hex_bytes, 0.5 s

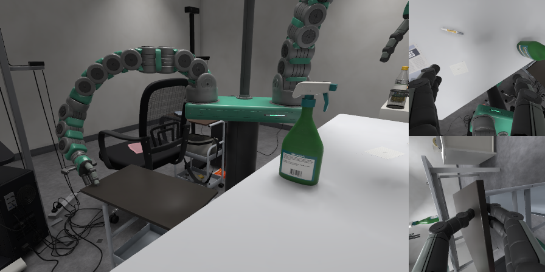R -412 485 831, 64 42 -64, -30 91 29, 7, tips 0 -11 144, 12 13 146, -12 13 146. L 539 10 671, 0 100 0, -99 0 -10, 126, tips 0 75 145, 12 -74 147, -12 -74 147. Camera 1097, 0 32 95, 100 0 0

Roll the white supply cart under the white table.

44176E94A804701794FFF8007FD8128007F57F18008008007FF7FC8008008007FF000800800800800800800800800800
